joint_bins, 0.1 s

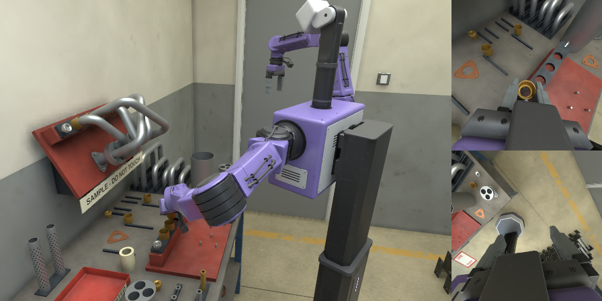R joints 169 2 -19 90 30 -95 9, 468 -379 1267, 0 0 -100, 0 -100 0, 94. L joints 94 106 51 128 -107 -19 1, 422 340 913, 65 -36 -67, -49 -87 -1, 34. Torso joints 815. Base. Camera -348 932 1523, 61 -71 -36, -75 -66 2

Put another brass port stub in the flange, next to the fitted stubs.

128 128 128 128 128 128 128 255 128 130 127 130 126 128 129 65 128 128 128 128
